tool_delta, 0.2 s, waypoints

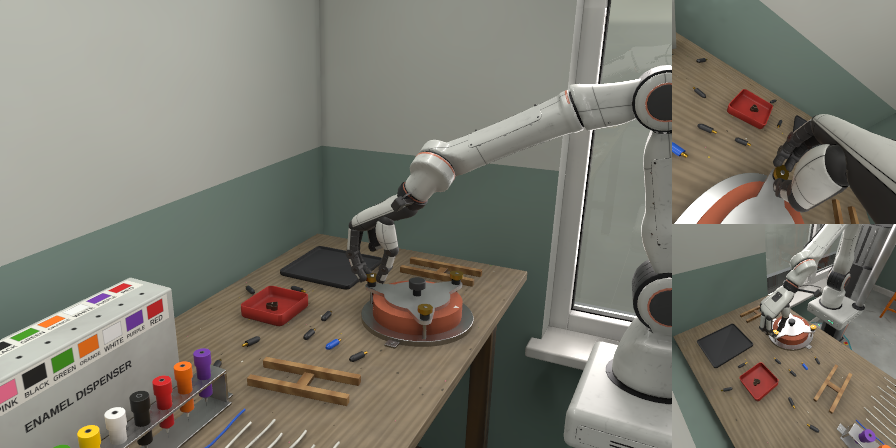R 74 562 1287, -1 100 -1, -79 0 62, 17, tips 17 49 176, 34 85 177, 9 90 178, -14 61 79, -31 60 72. Base. Camera 648, 0 33 95, 100 1 0

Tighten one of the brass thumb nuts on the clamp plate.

R497501500500498523485t512530489i496486495m499484493r500500500l501499500 B500500500
